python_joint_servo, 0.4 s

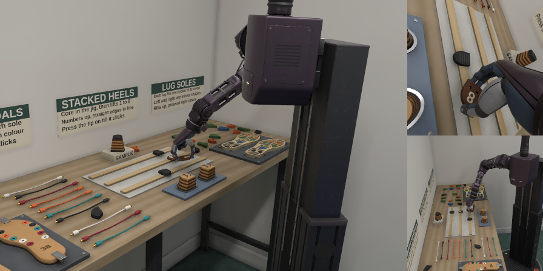R joints -49 62 4 111 28 -36 36, 246 -389 63, -19 -5 -98, 98 -4 -19, 41, tips 13 12 104, 20 65 105, 5 65 105, -8 33 49, -18 34 44. Torso joints 870. Base. Camera 363 1028 601, -12 -95 -30, -99 11 5
arm.servo_j([-0.850, 1.082, 0.078, 1.944, 0.486, -0.630, 0.634])
arm.gripper.move(0.041)
arm.move_thumb(0.013, 0.012, 0.104)
arm.move_index(0.020, 0.065, 0.105)
arm.move_middle(0.005, 0.065, 0.105)
arm.move_ring(-0.008, 0.033, 0.049)
arm.move_little(-0.018, 0.034, 0.044)
torso.move(0.870)
base.move(0.000, 0.000, 0.000)

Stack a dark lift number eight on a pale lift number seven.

arm.servo_j([-0.580, 1.389, -0.337, 2.048, 0.709, -0.578, 0.137])
arm.gripper.move(0.026)
arm.move_thumb(0.013, 0.024, 0.103)
arm.move_index(0.020, 0.059, 0.104)
arm.move_middle(0.005, 0.057, 0.103)
arm.move_ring(-0.008, 0.034, 0.048)
arm.move_little(-0.018, 0.034, 0.043)
